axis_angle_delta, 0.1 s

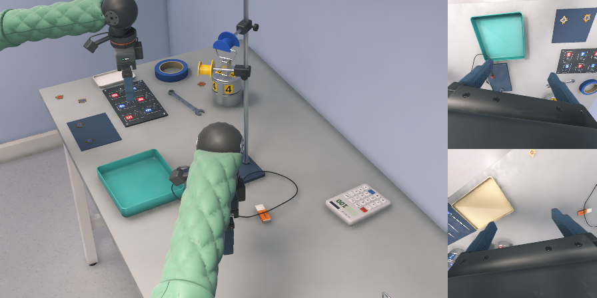R 730 -9 1051, 0 0 -100, 0 100 0, 110. L 584 550 1072, 0 0 -100, 0 100 0, 110. Camera 563 -1037 2044, 13 79 -60, 98 -18 -2

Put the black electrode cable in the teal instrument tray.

right position: 0.0 0.0 0.0
left position: 0.0 0.0 0.0; gripper: 10.7
